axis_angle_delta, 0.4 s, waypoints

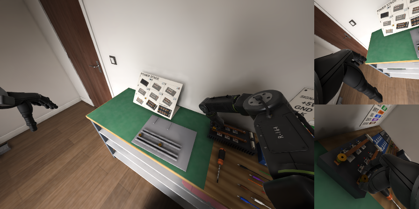R 519 -451 85, -1 0 -100, -51 -86 1, 17, tips 11 24 104, 21 53 106, 5 54 107, -8 34 48, -18 33 43. L 425 332 404, 0 0 -100, -100 0 0, 81, tips 13 10 103, 18 -89 104, 3 -90 105, -11 -90 102, -24 -88 86. Base. Camera 137 -10 662, 75 -10 -65, -13 -99 0

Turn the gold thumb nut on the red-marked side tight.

right rotation: 0.01 0.00 1.00 52.1; gripper: 2.5; thumb: 0.0 -0.3 0.0; index: 0.0 0.4 0.0; middle: 0.0 0.5 -0.1; ring: 0.0 0.0 0.3; little: 0.0 -0.1 0.4
left position: 0.0 0.0 0.0; rotation: 0.36 -0.90 -0.26 0.1
base: 0.0 0.0 0.0
